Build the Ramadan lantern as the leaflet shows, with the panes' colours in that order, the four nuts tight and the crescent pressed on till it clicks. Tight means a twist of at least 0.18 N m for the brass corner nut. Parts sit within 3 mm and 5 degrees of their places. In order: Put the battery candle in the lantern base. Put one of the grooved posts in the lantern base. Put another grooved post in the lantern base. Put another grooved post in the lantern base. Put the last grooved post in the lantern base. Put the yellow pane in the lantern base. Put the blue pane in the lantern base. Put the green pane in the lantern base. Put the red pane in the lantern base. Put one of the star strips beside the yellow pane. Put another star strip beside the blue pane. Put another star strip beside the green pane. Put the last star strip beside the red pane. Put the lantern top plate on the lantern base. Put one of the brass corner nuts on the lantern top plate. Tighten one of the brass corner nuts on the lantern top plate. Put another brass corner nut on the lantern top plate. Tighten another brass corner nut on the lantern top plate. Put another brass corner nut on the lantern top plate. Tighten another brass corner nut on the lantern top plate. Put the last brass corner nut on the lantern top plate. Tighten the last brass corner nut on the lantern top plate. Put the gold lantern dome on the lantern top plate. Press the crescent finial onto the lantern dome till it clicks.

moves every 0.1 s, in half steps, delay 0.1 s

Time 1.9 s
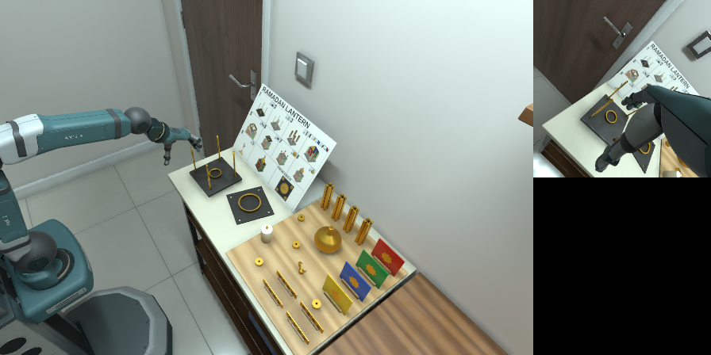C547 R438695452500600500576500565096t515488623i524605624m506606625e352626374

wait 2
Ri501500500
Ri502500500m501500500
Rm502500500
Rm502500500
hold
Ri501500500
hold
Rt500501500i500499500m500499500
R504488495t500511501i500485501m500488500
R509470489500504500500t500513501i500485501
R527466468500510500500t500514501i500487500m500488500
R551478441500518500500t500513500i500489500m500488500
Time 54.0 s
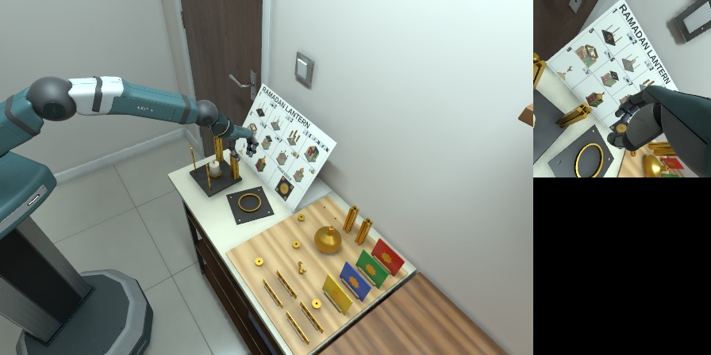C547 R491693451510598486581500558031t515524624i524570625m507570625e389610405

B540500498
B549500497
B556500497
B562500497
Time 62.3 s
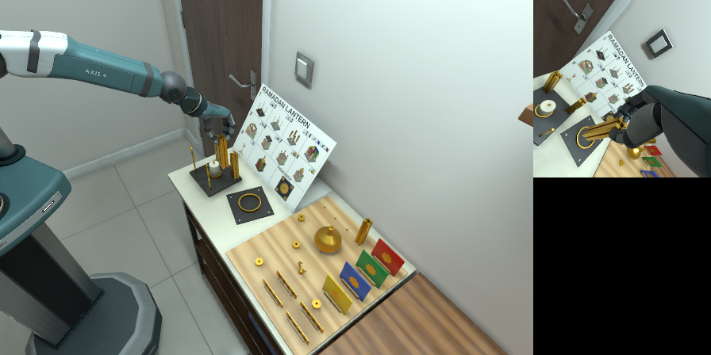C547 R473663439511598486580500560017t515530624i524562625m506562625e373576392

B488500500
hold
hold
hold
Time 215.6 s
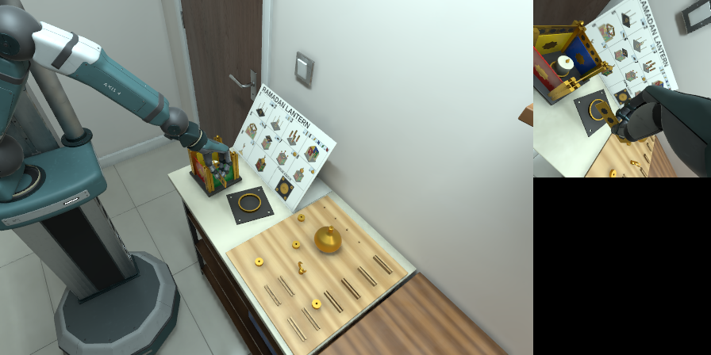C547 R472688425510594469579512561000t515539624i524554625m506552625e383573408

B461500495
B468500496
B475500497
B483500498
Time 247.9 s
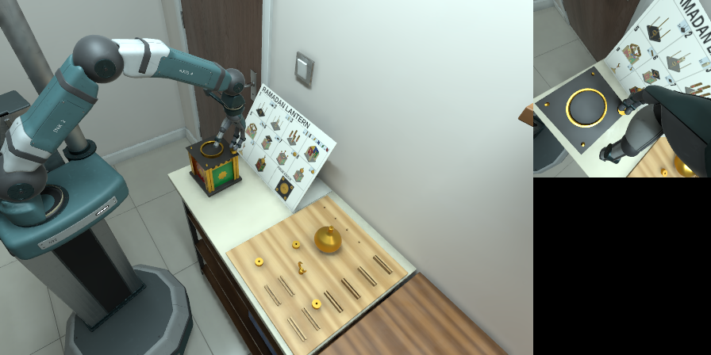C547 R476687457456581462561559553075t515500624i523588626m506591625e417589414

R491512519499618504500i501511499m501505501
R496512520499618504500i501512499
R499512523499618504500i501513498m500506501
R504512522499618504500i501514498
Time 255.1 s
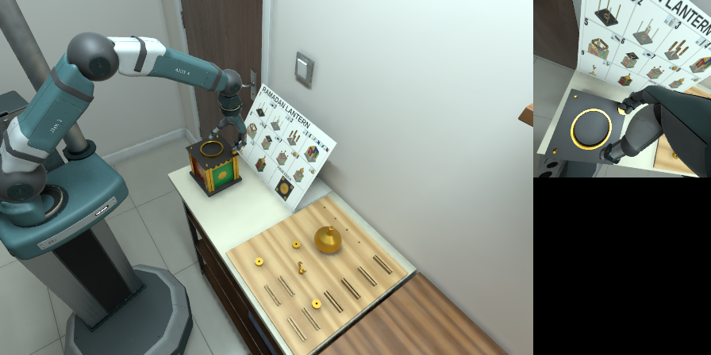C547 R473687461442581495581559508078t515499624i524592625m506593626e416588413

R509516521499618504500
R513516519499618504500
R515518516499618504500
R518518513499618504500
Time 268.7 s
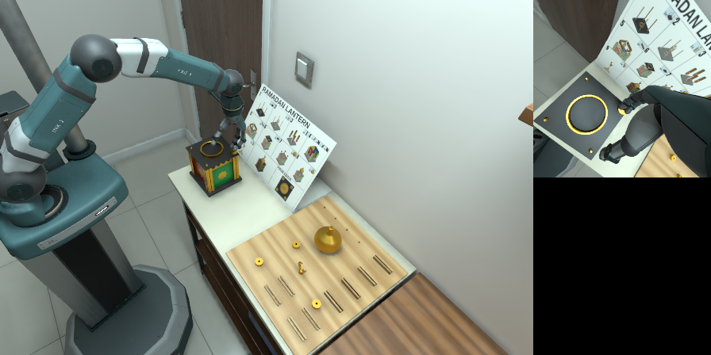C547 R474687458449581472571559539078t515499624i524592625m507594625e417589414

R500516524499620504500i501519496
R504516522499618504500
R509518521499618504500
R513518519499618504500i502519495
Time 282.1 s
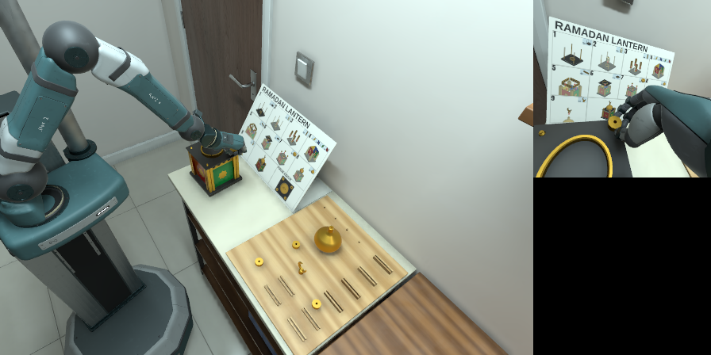C547 R482697460498591540600500506007t509537622i524565626m506554622e410579407

Rt498495501i500502500m500508502
Rt499493501i500503500m500509502
Rt504488502i499505500m501514503
Rt507487502i499503499m501513502
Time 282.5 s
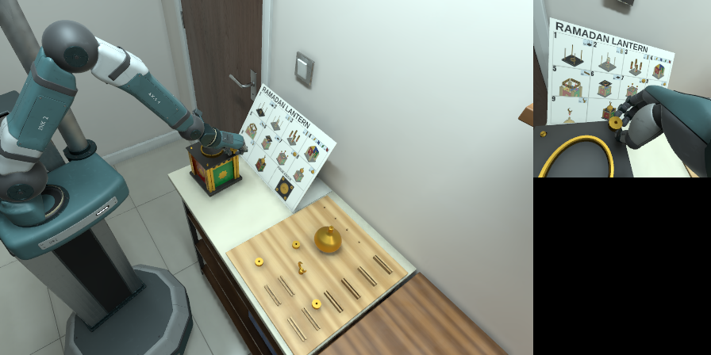C547 R481697461498591541600500506017t507533622i525568626m505562624e410579407

Rt509488502i499501499m501507501
Rt508492501i500499500m500501500
Rt503499500m500498500
Rt499503500
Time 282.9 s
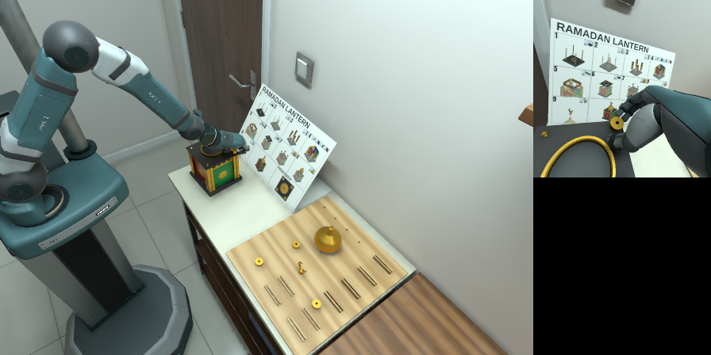C547 R481697461498591541600500506035t517520624i524570625m506571625e410580407

Rt498504500
R500498500
R500496500
R500492500
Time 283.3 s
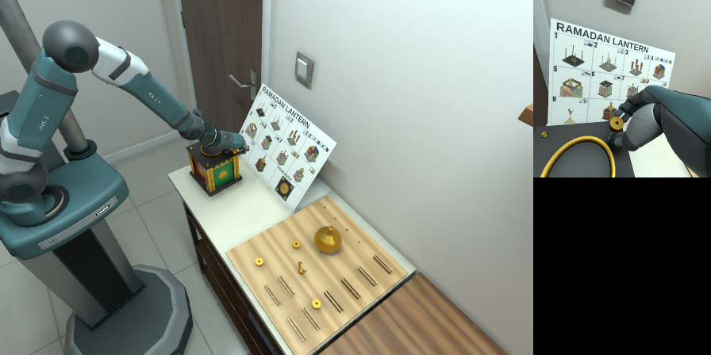C547 R481697461498591541600500506031t516524624i524569626m506569625e410579407

R498490499
R498486499
R500484500
R500482500
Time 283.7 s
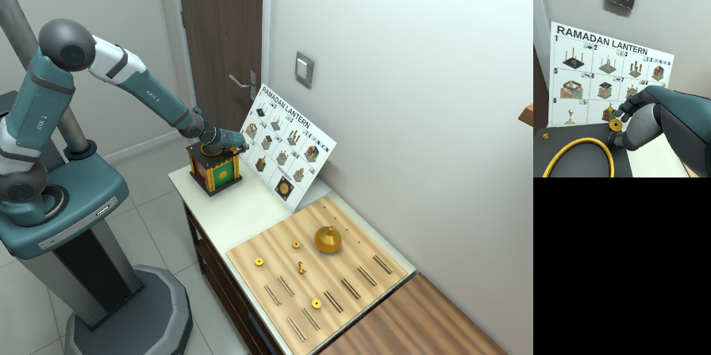C547 R481695461498591541600500506031t516524624i524569626m506569625e409578406

R500484500
R500488500
R500492500
hold
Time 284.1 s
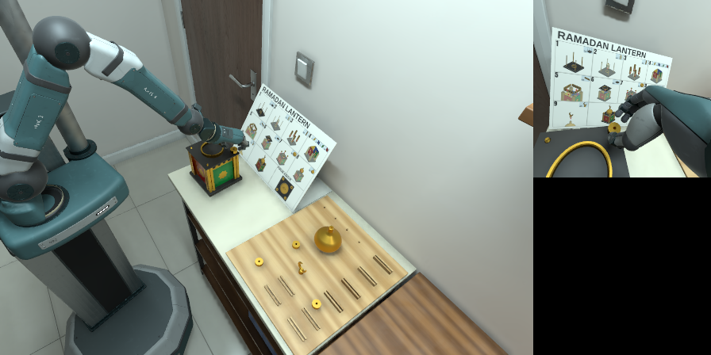C547 R481692461498591541600500506031t516524624i524569626m506569625e407577405

hold
hold
R501492498t499499500i500501500m500501500
R501484498
R498480499
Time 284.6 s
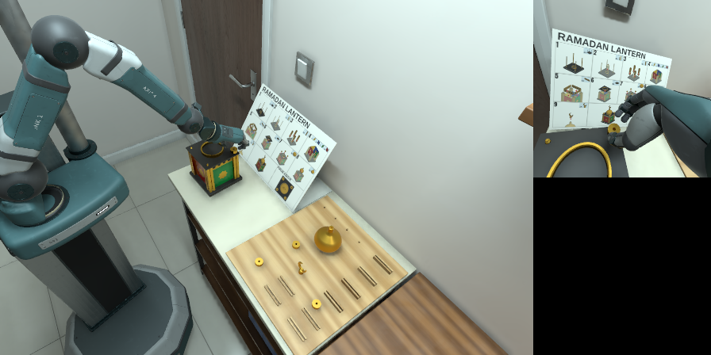C547 R482691461498591541600500506031t515524624i524570626m506570625e407577405

R497482500498498499500i500501500
R499490502490486494500
R500500506479472487500
R499506507466454478500
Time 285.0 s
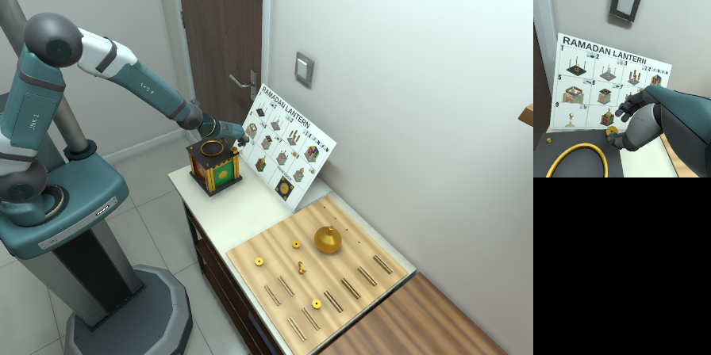C547 R481688461498593536599497513033t515523624i524571626m506570625e405575404

R496510510454438471500
R494510510449430467500
R494512510448428466500
R492514509451430465500
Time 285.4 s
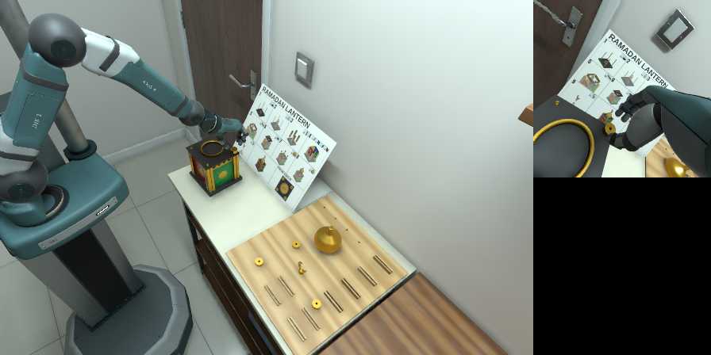C547 R481690462509599506583489555033t515523624i524571626m506570625e405576406

R492514509452430467500
R492510506458442472500
R493510505470458479500
R496514502484478488500
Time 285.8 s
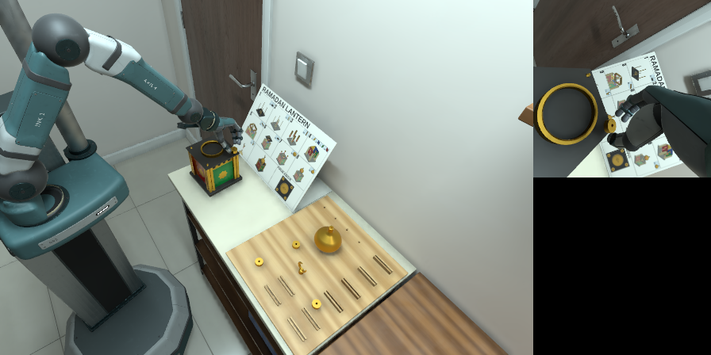C547 R481692462533593485548497587033t515523624i524571626m506570625e405577408

R499518502494492495500
R500518500
R500516500
R500510500
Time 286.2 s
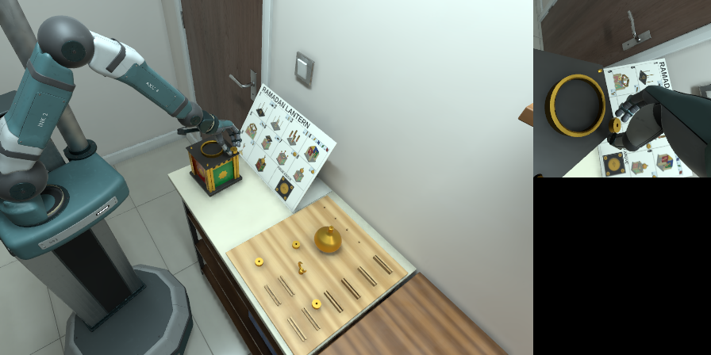C547 R481696463537591483542500591033t515523624i524571626m506570625e406579410

R500508500
R500504500500500500500
hold
hold
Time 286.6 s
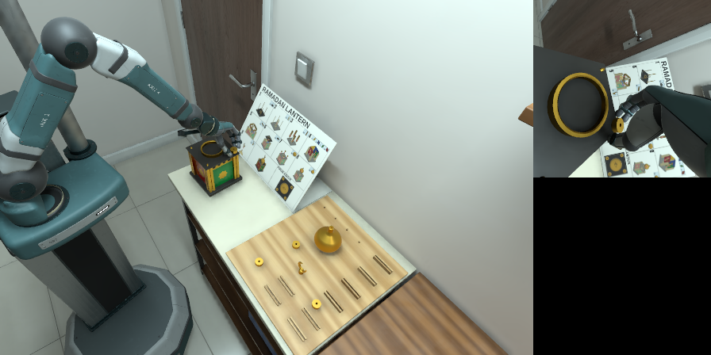C547 R481697463537591483542500591033t515523624i524571626m506570625e407579411

Rt500505500i500494500m500495500
hold
R498500499t500505500i500494500m500495500
Rt500504500i500498500m500495500
Rt500504500m500495500
R498502499t500499500i500497499m500499500
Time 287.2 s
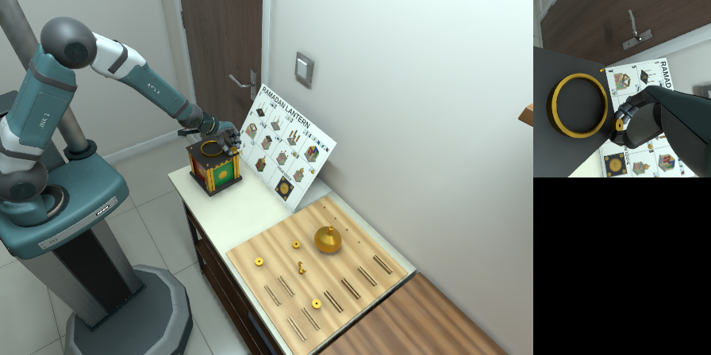C547 R481697463537591483542499591023t515529624i524568626m506565626e407579410

Rt501509498i499492498m500495498
Rt502520493i498487496m500490495
Rt503528490i498483495m499487494
hold
R498502499502504504500t503526490i498482495m499487495
R500502500504512511500i498481494m500488495
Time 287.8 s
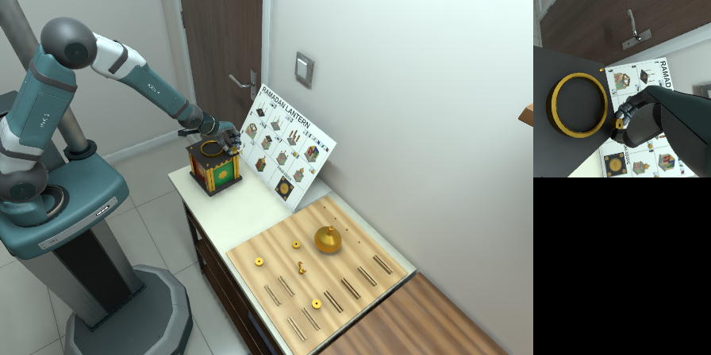C547 R481697463537591483543499590019t515531624i524567626m505562625e407579410

R502502501510524519500i498482494
R503500500516536527500
R504500498521546531500
R504500498525550532500
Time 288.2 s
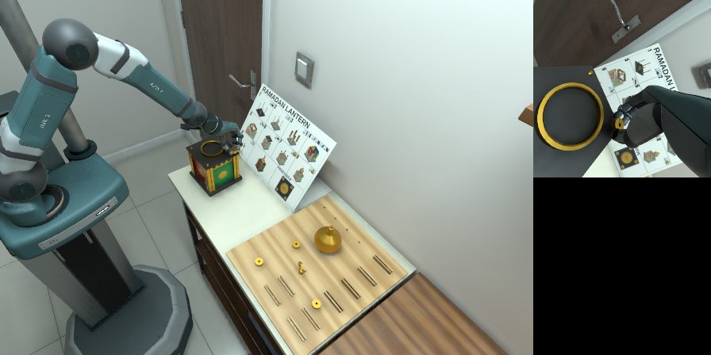C547 R481697463520597486560499580017t513531624i524565626m506562625e408580410

R504498498528554529500
R504498498530556526500
R503500497534556522500t509526490i498488496
R502500494535554517500t512526490
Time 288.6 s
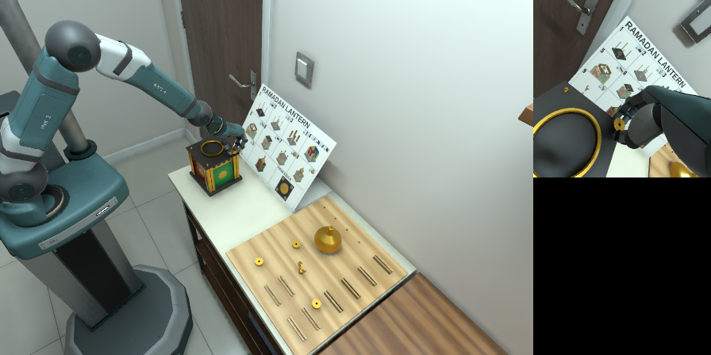C547 R482697463499600503585500552015t508532623i524561625m506562625e409580409

R501500493537552516500
R500502494539550513500t514526490m499487494
R498502496536544510500
R500502497529532506500t516524490i496488495
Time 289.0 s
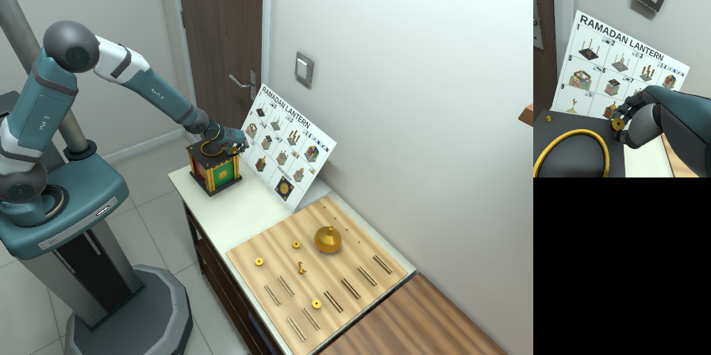C547 R481697462495595530598499519013t507534622i525562625m505562624e410580408

R500502500519520503500
R499502502510510501500t519523491i496486495m500489496
R500502503
Rt519523491i497483494
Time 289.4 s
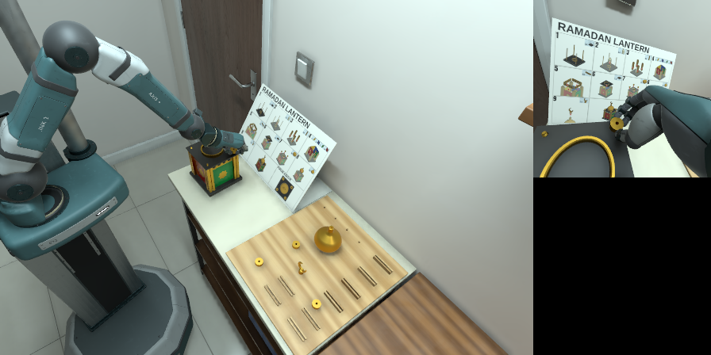C547 R482697461498591540600500507012t508535622i524564626m505559623e410580407

hold
Rt509512497i498491498m500496499
Rt497499500i500499500m500504502
Rt497496500i500501499m500508502
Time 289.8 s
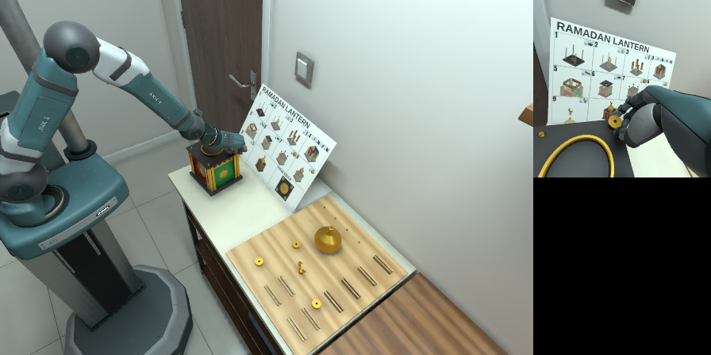C547 R482697461497591541600500507009t511537622i524566626m505554621e410580407

Rt498494500i500502499m500509502
Rt501489501i499505499m500514502
Rt505487502i499505500m501515503
R499500502t506490502i499503500m501509502
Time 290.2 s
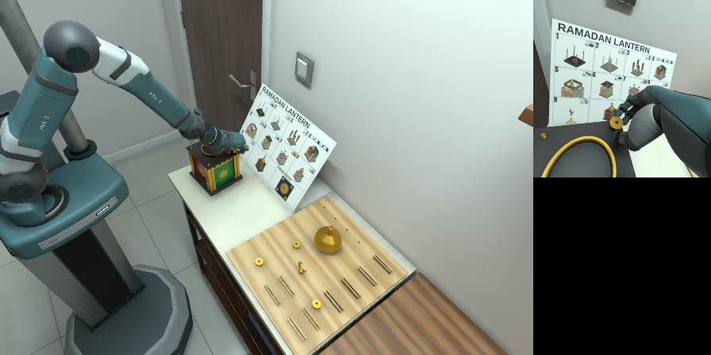C547 R482697462498591541600500507024t509529622i524570625m505566624e410580407

Rt506492502m501503501
R499500502494494500500t504497501i500499500m501499500
R500498503483482498500t501501500
R500498506468464494500m500499500
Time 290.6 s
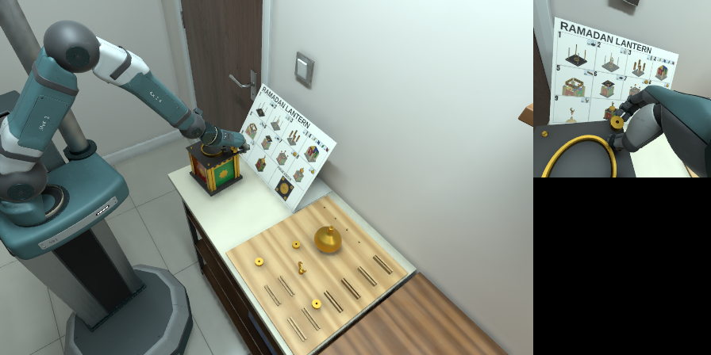C547 R481697462496592538600500510036t516520625i523571625m506572625e410580408

R501498508455444488500t499502500
R498498511449428480500
R495498512448420471500
R492500509451418465500
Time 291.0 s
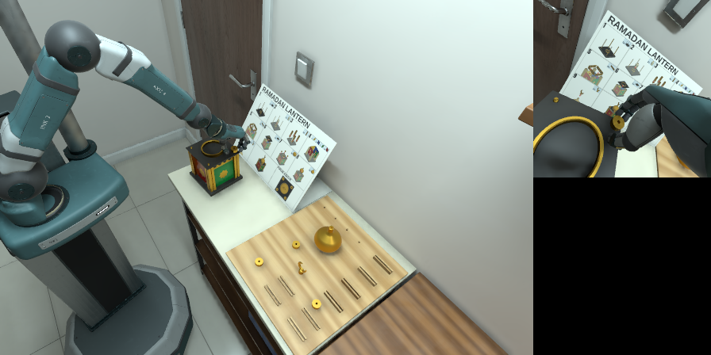C547 R481697463498600505587499549034t515522624i524571625m506571625e410580409

R490500505456420459500
R490502502466432460500
R490502502476450466500
R493502502486470477500
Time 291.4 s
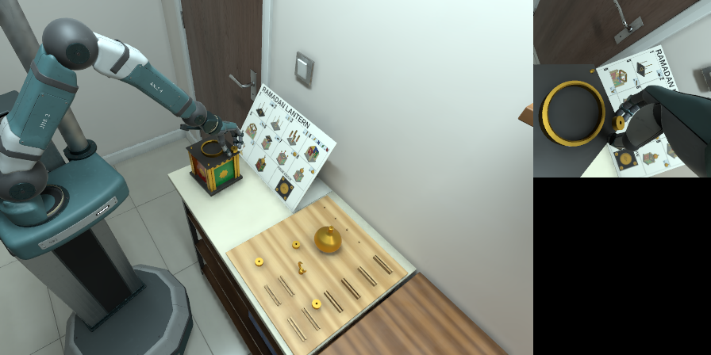C547 R481697463529594484550500586033t515522624i524571625m506571625e408580410

hold
R498502499500498497500
R498502499500500500500
hold
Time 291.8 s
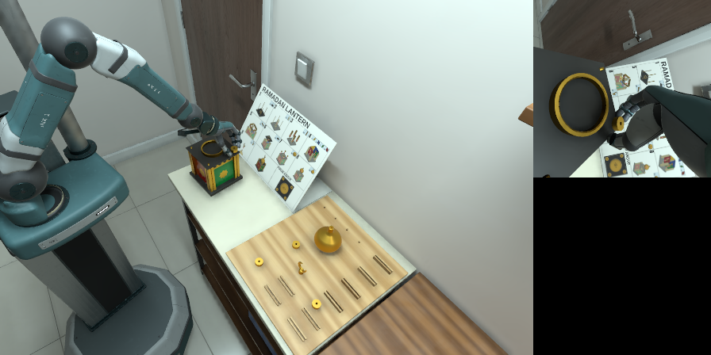C547 R481697463537591483542499591034t515522625i523571625m506571625e407579411

Ri501499500
R500502503
R502502507
R501502508
hold
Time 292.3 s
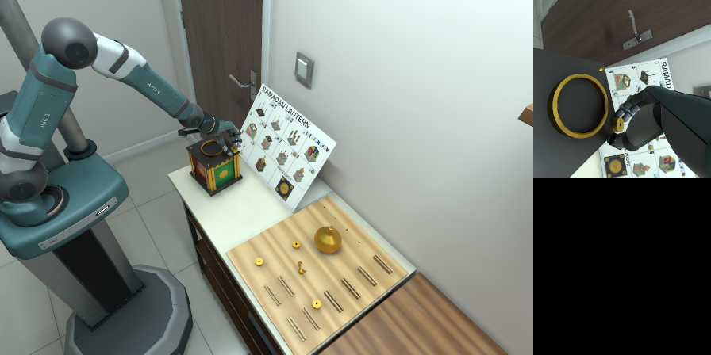C547 R481697464537591483542500591033t515522625i524569625m506571625e407580411

R500502503500500500500
Ri501502500
hold
Rt500506500i500496500m500496500
hold
Rt500506500m500495500
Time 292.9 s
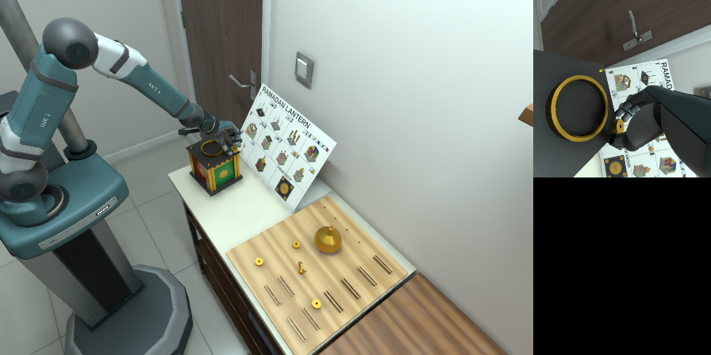C547 R481697464537591483542500591032t515523625i524570625m506570625e407580411

Rt500505500i500495500m500495500
Rt500500499i500495500m500495500
Ri499500500m500495500
Rt500502499i500498499m501500500
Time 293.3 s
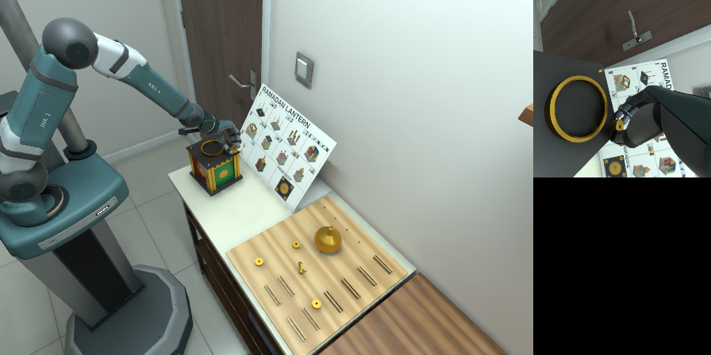C547 R481697464537591484542499591023t515527625i524566626m506564625e407580411

Rt501514497i499494498m500496498
Rt502524493i499488497m499492496
Rt503530489i498484495m499487494
R500502497502504504500t503528490
R501502498504512511500i498483495
R504500498510524519500
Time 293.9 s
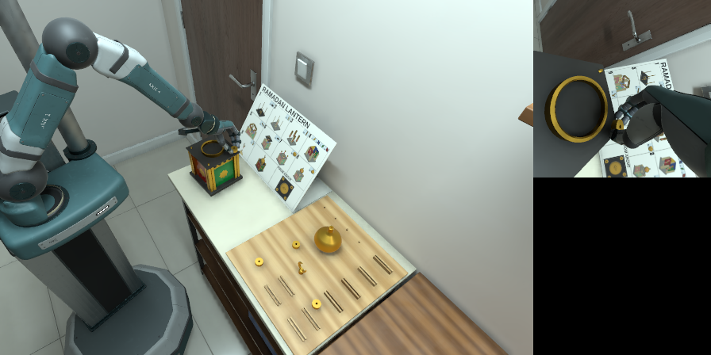C547 R481697464536592484543499590020t515530624i524566626m506563625e407580411

R505500497516536527500
R508498497521546531500
R507498495524550531500
R505498497529554528500
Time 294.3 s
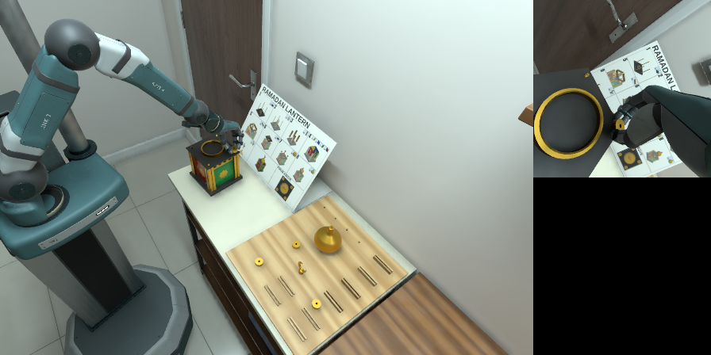C547 R481697464517598488563499578018t513531624i524564626m506562625e409580411

R505498497532556525500
R504500495533556523500t509527490i498489496
R502500494534554519500
R501500493537552516500t513527490m499487494
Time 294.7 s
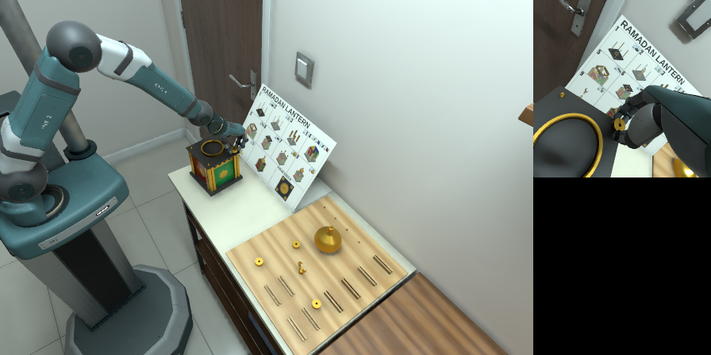C547 R482697464497600506588500548015t508532623i524561625m507563625e410581410

R501502493538550511500
R500502494536544507500t515526490m499486494
R500502494527532505500
R500504497519520503500t519525490m499484493
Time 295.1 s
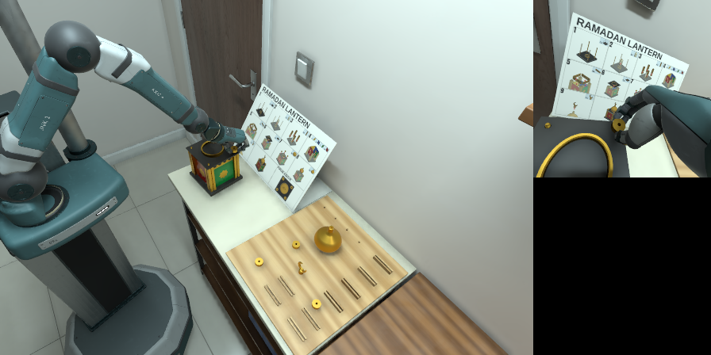C547 R482697464495594533599499516015t505533623i524561625m507564625e410580408

hold
R502502501504504501500t521525490i497488495
hold
R502502504
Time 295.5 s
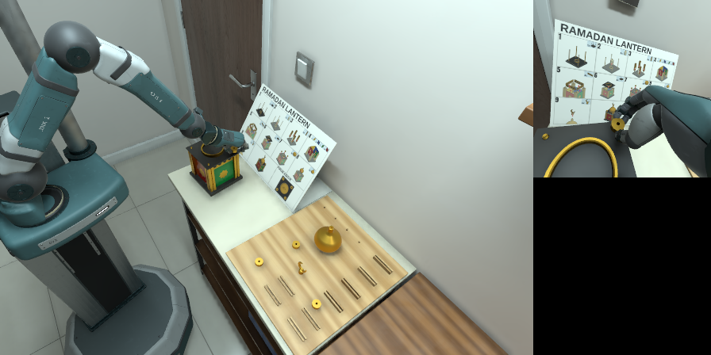C547 R482697463497591540600500508014t506534622i525562625m507563624e410580408

Rt511512497i498493498m499493498
Rt499500500i500499500m500500501
Rt500498500i500502500m500502500
Rt501496500i500504500m501504500
Rt504490501i500509500m501509500
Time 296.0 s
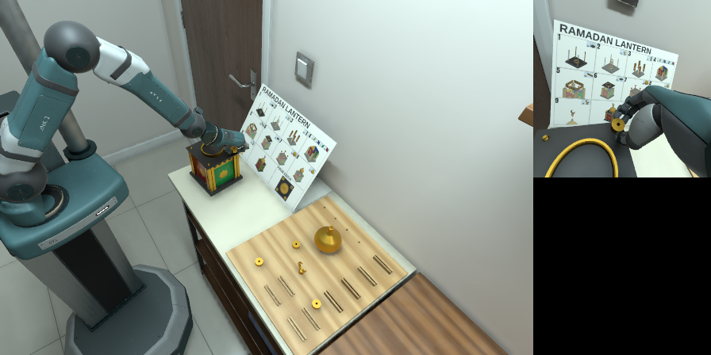C547 R482697463497591541600500507017t504532622i525564625m506564624e410580408

Rt509488502i499508500m500511501
Rt511488502i499505500m499507501
Rt510490502i499501500m499500501
R500490500t508494501
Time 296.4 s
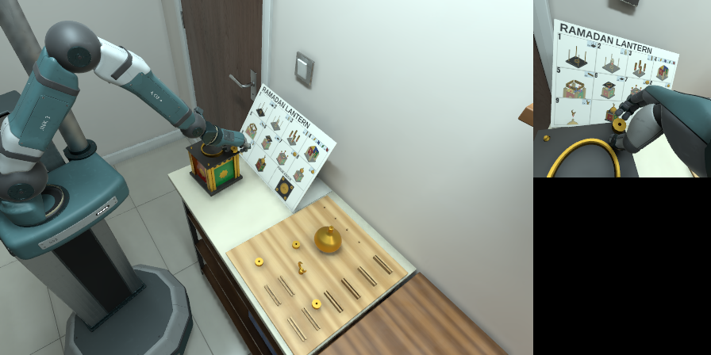C547 R482697464497591541600500507038t514521624i524572625m506575625e410580408

R500468500t501500500
R503460484497500497500t499502500
R508468457493498496500t497504500
R519490429487498494500t498503500
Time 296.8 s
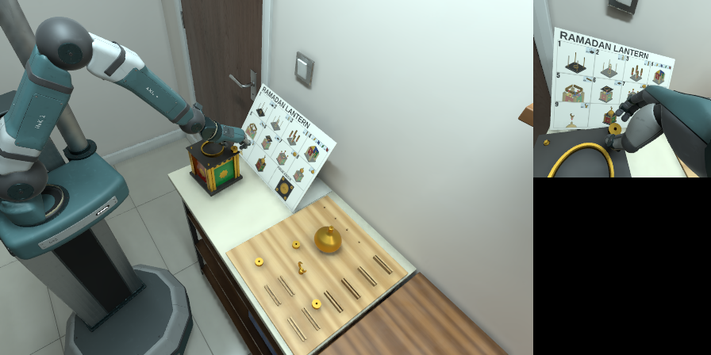C547 R482691462498592540600499508038t517519624i524572625m506572625e408578406

R523512412484498494500
R525530400481498494500
R525536397480498496500
R528534397480498496500
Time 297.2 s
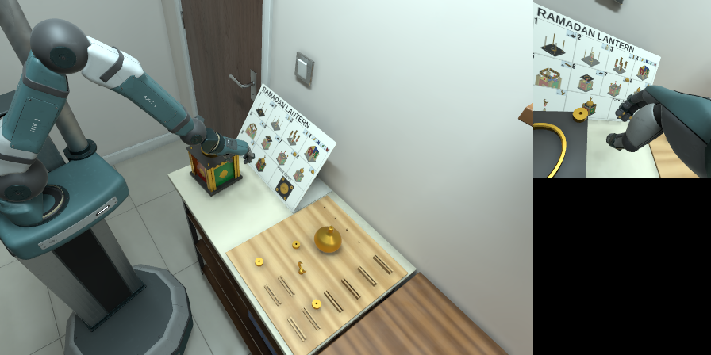C547 R487695443501596529599496509036t516521624i524572625m506572625e409576400

R528534394480498496500
R528534394480498496500
R528536394480498496500
R528536394481498497500
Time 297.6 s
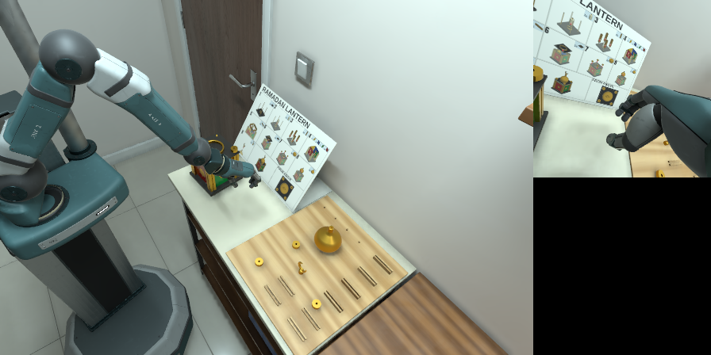C547 R492702423504599515599494511036t516521624i524572625m506572625e414579394

R526536393480500499500
R528534394480498499500
R529534393480498499500
R528534394480498501500
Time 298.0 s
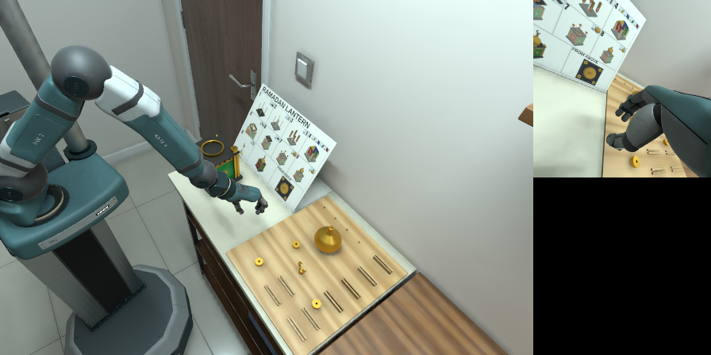C547 R498709401505600501599495513036t516521624i524572625m506572625e421583387

R526536393480498501500
R526536396480496501500
R526538403483496501500
R520540422486498501500
